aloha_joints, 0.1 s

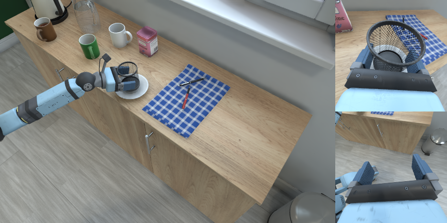R joints 60 34 -53 130 -115 67 16, 465 -27 1033, 32 76 -56, 93 -37 2, 94. L joints -18 36 35 101 -129 27 -10, 489 739 804, 93 26 -26, 27 -96 0, 79. Torso joints 187. Camera 592 30 1557, 4 57 -82, 99 -10 -2
[-0.316, 0.636, 0.607, 1.755, -2.248, 0.479, -0.181, 0.84, 1.042, 0.585, -0.919, 2.271, -2.010, 1.168, 0.277, 1.00, 0.187]

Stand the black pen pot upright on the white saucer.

[-0.317, 0.638, 0.604, 1.749, -2.241, 0.473, -0.185, 0.76, 1.042, 0.585, -0.919, 2.271, -2.010, 1.168, 0.278, 1.00, 0.187]
